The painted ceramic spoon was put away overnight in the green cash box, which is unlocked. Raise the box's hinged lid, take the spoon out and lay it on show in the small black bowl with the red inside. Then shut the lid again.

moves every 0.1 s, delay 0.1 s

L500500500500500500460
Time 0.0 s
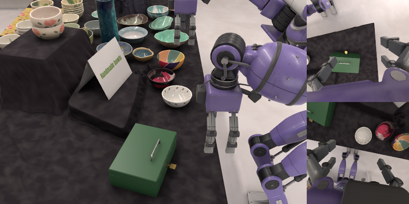C536 R533632538500600500502500600128e573583611 L546643411500600500498500400128e625604390

R503500506 L500500500500500500460
R508500516 L500500500500500500460
R514500528
R520500539
R523500544e529503539 L500500501500500500460
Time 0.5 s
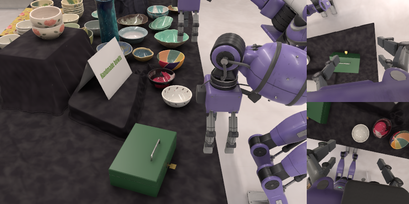C536 R538632549500600500502500600128e580585622 L546643411500600500498500400099e625604390

R524500546 L500500500500500500460
R524499546 L500500500500500500460
R524500546 L500500500500500500474
R524500547
R524500547
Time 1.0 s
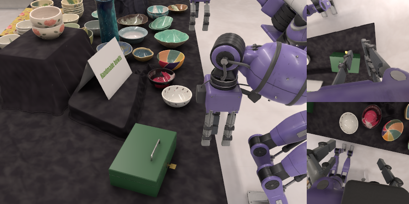C536 R552632575499600499502501600128e599590642 L546643411500600500498500400034e625604390

R524500546
R524500546
R524500547
R524500547
R523500545
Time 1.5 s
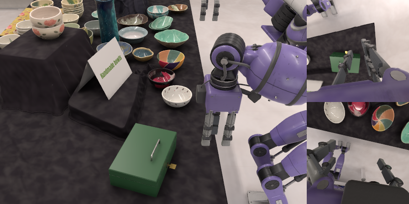C536 R566632600499600499502501600128e623599655 L546643411500600500498500400034e625604390

R522499543
R519499536
R514500526
R507500515
R502500506
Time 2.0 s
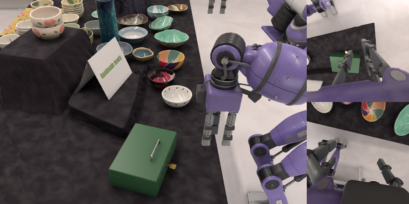C536 R575632617500600499502501600128e640604659 L546643411500600500498500400034e625604390

hold
hold
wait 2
L500500499
L500501498500501500500
L501501497
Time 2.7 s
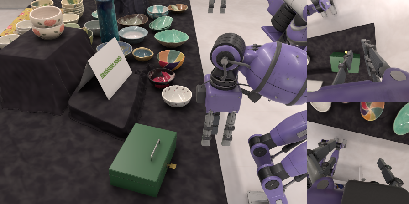C536 R575632617500600500502500600128e639604659 L546644411500600500497500400034e625604390

L501502497500501500500
L501502496500502501500
L500503494500503501500
L500504493501503501500
L501505493501504500500e503506497
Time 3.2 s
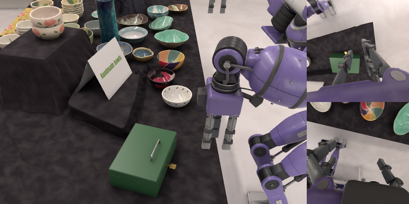C536 R575632617500600500502500600128e639604659 L546645408499600501493501400034e627605390

L501506493501504500500e502508497
L500506493501505501500e503507497
L500508493501505501500e503507497
L500508493501506501500e502509497
L499510493502506501500e502510497
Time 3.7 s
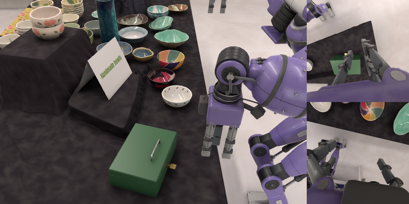C536 R575632617500600500502500600128e639604659 L547649404498600503483503401034e628610388

L498512494502507501500e502510497
L498513495502508501500e501511497
L497513497502509501500e498511498
L496515498503509501500e498512498
L495517500503509501500e496514498
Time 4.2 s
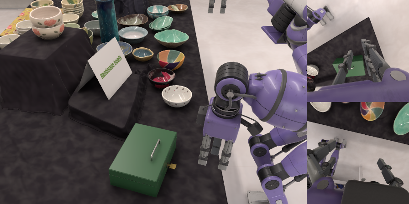C536 R575632617500600500502500600128e639605659 L545656402497600508468507406034e628616387

L493517502503510501500e494514499
L492518504503512501500e493516499
L491518506503513501500e490516500
L489518509503513502500e491515500
Re499500500 L488519511502513502500e488516501
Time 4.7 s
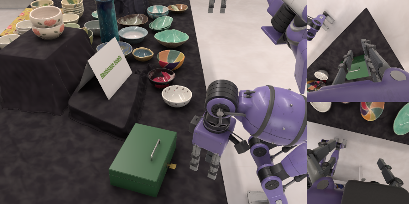C536 R575632617500600500502500600128e639604659 L541667404499599515447512416034e623624386

Re499501500 L486517514502514502500e485513503
L486519516503515501500e483513503
L484514519503516502500e482510505
Re499501500 L484514520502516502500e482510505
L483513521501516503500e481506506
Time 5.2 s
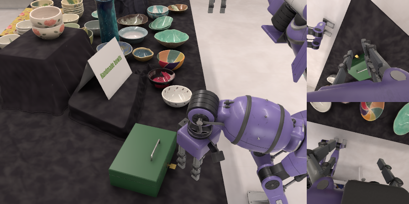C536 R575632617500600500502500600128e639604659 L532675414501598519424513436034e614630389

L483512523501517502500e481506507
L483507524501517503500e479502508
L484507524500517503500e481500508
R500500500 L484506524499516503500e480499509
L484504524499516503500e479498510
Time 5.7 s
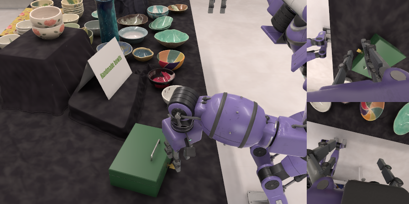C536 R575632617500600500502500600128e639605659 L523680427503598519407510464034e602632394

L485502523499516502500e481494510
L486500522498516502500e480492511
L486498520498515503500e481493511
L487498519498515503500e484492510
L489497517497514503500e485491510
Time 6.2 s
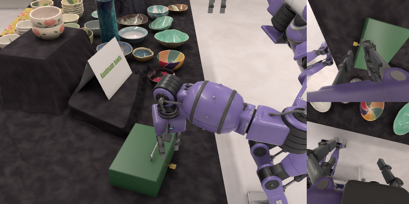C536 R575632617500600500502500600128e639605659 L515681439504599514400505493034e591628400

L490495516497513502500e486491510
L490495515497512502500e488489509
L491496513496511502500e489488509
L492494511496510502500e491488508
L493493509497509502500e492491507
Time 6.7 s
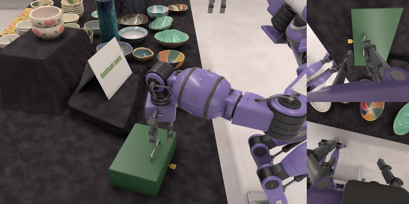C536 R574632617500600500502500600128e639604659 L510678447502600506401501516034e584622406

L494495507497508502500e493493506
L494494506498507502500e495490505
L495495506498506501500e495490505
L496496504498505501500e495493504
L497497503498504501500e496497503
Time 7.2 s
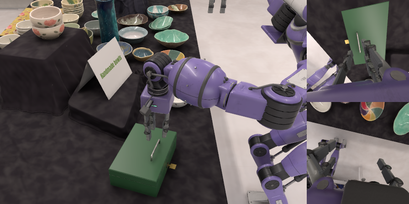C536 R575632617500600500502500600128e639605659 L507675450500600501404500529034e581618409

L498498502499503500500
L499499502
hold
L500499500
hold
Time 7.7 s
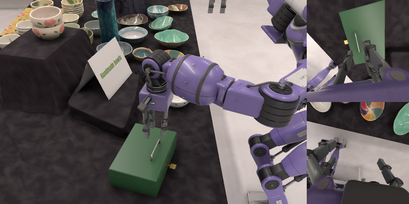C536 R575632617500600500502500600128e639605659 L507674451500600500405500531034e580618410

hold
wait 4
L500509499
L500519499e500503499
L500526500
L499527500
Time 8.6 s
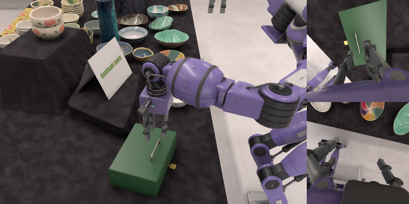C536 R575632617500600500502500600128e639605659 L507680451501600500405500531034e580619409

L500526500
L500521500
L500517500
L500514500
L500508500
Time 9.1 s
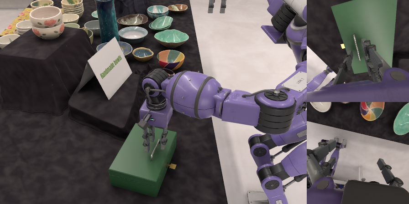C536 R575632617500600500502500600128e639605659 L506692451500600500405500531034e580624409

L500502500
hold
hold
L500500500500500500472
hold
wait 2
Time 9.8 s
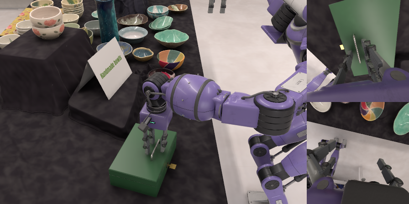C536 R575632617500600500502500600128e639605659 L507693451500600500405500531034e580624409

hold
hold
hold
hold
L498494501498500501500
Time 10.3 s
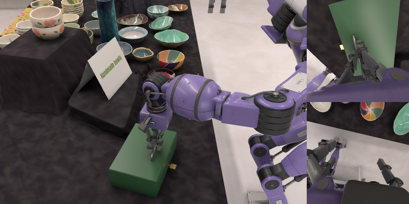C536 R575632617500600500502500600128e639605659 L507693451500600500405500531005e580624409

L493484503495500502500
L484473506492500502500
L475466509490500503500e477488524
L467466511488500503500e473485532
L461470513487500503500
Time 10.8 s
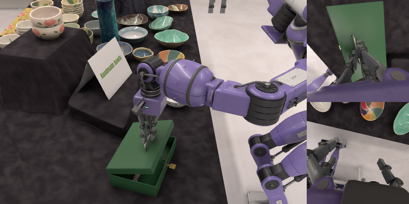C536 R575632617500600500502500600128e639605659 L497679454497599486405501532006e571619419

L457477514487500503500
L454485515487500503500
L455493514488499502500
L460499513489499502500
L467503511490500502500
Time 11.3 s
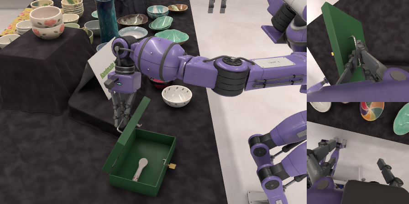C536 R575632617500600500502500600128e639605659 L474672462494594465405506532006e555618449

L475504508492500502500
L484502505495499502500
L493500503
hold
hold
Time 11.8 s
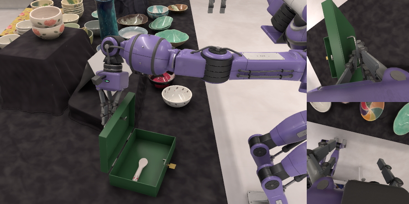C536 R574632617500600500502500600128e639605659 L467674464493591459406507532005e551620463

hold
L500498501499499500514
hold
hold
hold
